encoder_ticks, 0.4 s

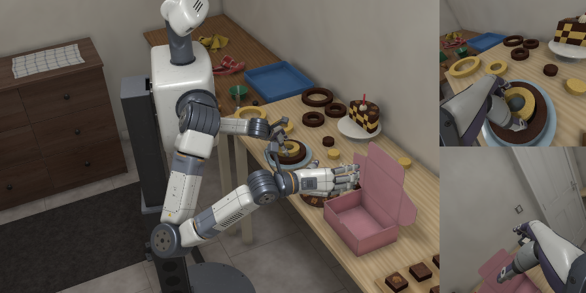R joints -28 29 53 138 -106 46 -125, 413 -391 413, 70 66 -28, 71 -67 20, 96, tips 15 -12 123, 21 106 124, 4 106 125, -13 107 122, -28 104 102. L joints -10 17 -30 116 -35 -88 117, 424 214 45, 46 -11 -88, -26 -97 -1, 56, tips 16 1 125, 15 -95 126, 7 -45 62, -10 -42 56, -22 -42 51. Torso joints 847. Base. Camera 37 -1410 1271, 6 81 -59, 99 -13 -9
1733,2380,2646,3617,837,2567,622,96,15,-12,123,21,106,124,4,106,125,-13,107,122,-28,104,102,1937,2245,1704,3368,1653,1051,3374,56,16,1,125,15,-95,126,7,-45,62,-10,-42,56,-22,-42,51,847,0,0,2048

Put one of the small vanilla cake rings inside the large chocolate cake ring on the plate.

1732,2380,2646,3617,838,2567,622,96,15,-12,123,21,106,124,4,106,125,-13,107,122,-28,104,102,1937,2244,1704,3371,1651,1047,3372,59,16,4,125,15,-97,126,7,-45,62,-10,-41,56,-21,-41,51,846,0,0,2048
